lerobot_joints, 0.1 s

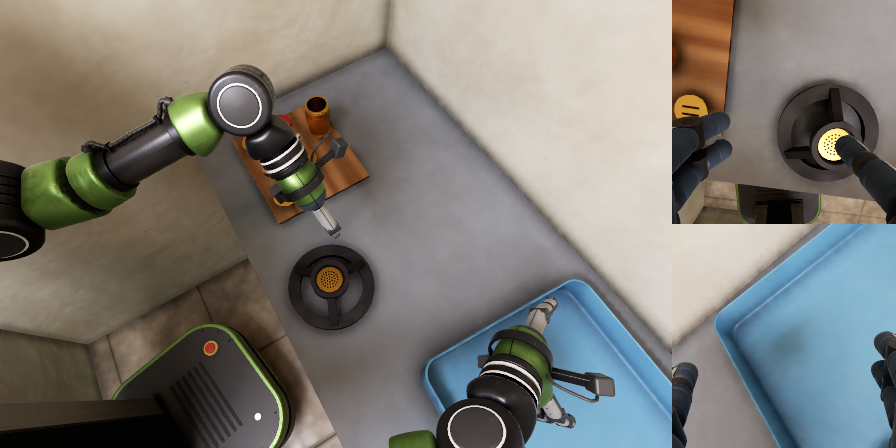R joints 24 8 90 44 -48 84, 655 -432 972, 57 -36 -74, -69 -69 -21, 126, tips 0 -75 146, 12 74 147, -12 74 147. L joints -21 18 87 37 -86 105, 568 -35 966, 16 -3 -99, -13 -99 1, 77, tips 0 48 146, 12 -48 146, -12 -46 146. Torso joints 734. Base. Camera 428 -285 1522, 24 34 -91, 75 -66 -5
{"right_j1.pos": 24.4, "right_j2.pos": 8.0, "right_j3.pos": 90.4, "right_j4.pos": 44.3, "right_j5.pos": -48.3, "right_j6.pos": 84.5, "right_grip.pos": 100, "right_thumb_x.pos": 0.0, "right_thumb_y.pos": -74.9, "right_thumb_z.pos": 145.6, "right_index_x.pos": 11.5, "right_index_y.pos": 73.6, "right_index_z.pos": 146.7, "right_middle_x.pos": -11.5, "right_middle_y.pos": 73.6, "right_middle_z.pos": 146.7, "left_j1.pos": -21.3, "left_j2.pos": 18.2, "left_j3.pos": 87.4, "left_j4.pos": 36.9, "left_j5.pos": -86.3, "left_j6.pos": 104.5, "left_grip.pos": 61, "left_thumb_x.pos": 0.0, "left_thumb_y.pos": 47.6, "left_thumb_z.pos": 145.6, "left_index_x.pos": 11.5, "left_index_y.pos": -47.5, "left_index_z.pos": 146.5, "left_middle_x.pos": -11.5, "left_middle_y.pos": -46.4, "left_middle_z.pos": 146.4, "t1.pos": 734.4, "forward.pos": 0.0, "left.pos": 0.0, "turn_left.pos": 0.0}

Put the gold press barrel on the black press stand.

{"right_j1.pos": 24.4, "right_j2.pos": 8.0, "right_j3.pos": 90.4, "right_j4.pos": 44.2, "right_j5.pos": -48.3, "right_j6.pos": 84.5, "right_grip.pos": 100, "right_thumb_x.pos": 0.0, "right_thumb_y.pos": -74.8, "right_thumb_z.pos": 145.6, "right_index_x.pos": 11.5, "right_index_y.pos": 73.6, "right_index_z.pos": 146.8, "right_middle_x.pos": -11.5, "right_middle_y.pos": 73.6, "right_middle_z.pos": 146.8, "left_j1.pos": -13.8, "left_j2.pos": 16.0, "left_j3.pos": 89.2, "left_j4.pos": 38.1, "left_j5.pos": -83.8, "left_j6.pos": 92.9, "left_grip.pos": 58, "left_thumb_x.pos": 0.0, "left_thumb_y.pos": 43.6, "left_thumb_z.pos": 145.6, "left_index_x.pos": 11.5, "left_index_y.pos": -43.0, "left_index_z.pos": 146.5, "left_middle_x.pos": -11.5, "left_middle_y.pos": -41.8, "left_middle_z.pos": 146.4, "t1.pos": 734.4, "forward.pos": 0.1, "left.pos": 0.0, "turn_left.pos": 0.0}
